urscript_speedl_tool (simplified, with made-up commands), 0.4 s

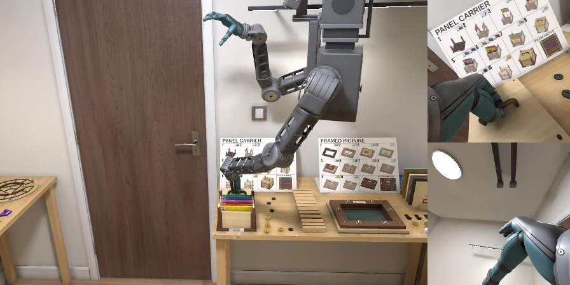R 0 113 1650, -77 34 -54, -47 -88 11, 96, tips 15 -12 123, 21 106 124, 4 106 125, -13 107 122. L 102 936 1768, 13 99 -1, -7 0 -100, 3, tips 15 -36 125, 21 -55 126, 4 -53 125, -13 -52 122. Base. Camera 992, -1 35 94, 100 3 0

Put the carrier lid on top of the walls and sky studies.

right: speedl(in_tool([0.000, 0.000, 0.000, 0.00, 0.00, 0.00]), a=5)
right: rq_move(0)
right: set_thumb([0.000, 0.000, 0.000])
right: set_index([0.000, 0.000, 0.000])
right: set_middle([0.000, 0.000, 0.000])
right: set_ring([0.000, 0.000, 0.000])
left: speedl(in_tool([0.025, -0.001, -0.195, 0.00, 0.00, 0.00]), a=5)
left: rq_move(255)
left: set_thumb([0.000, 0.000, 0.000])
left: set_index([0.000, 0.000, 0.000])
left: set_middle([0.000, 0.000, 0.000])
left: set_ring([0.000, 0.000, 0.000])
set_base([0.000, 0.000, 0.000])
